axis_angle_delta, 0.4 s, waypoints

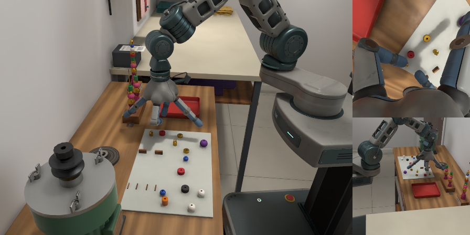R 544 -48 54, -2 1 -100, 32 95 0, 28, tips 0 -24 128, 124 0 139, 0 24 128, -124 0 138. Base. Camera 571 719 555, -8 -84 -53, -100 9 1

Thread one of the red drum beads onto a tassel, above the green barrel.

position: 0.0 0.0 -5.5; rotation: 0.30 -0.07 -0.95 0.1; thumb: 0.0 0.0 0.0; index: 0.0 0.0 0.0; middle: 0.0 0.0 0.0; ring: -0.1 0.0 -0.1
base: 0.0 0.0 0.0
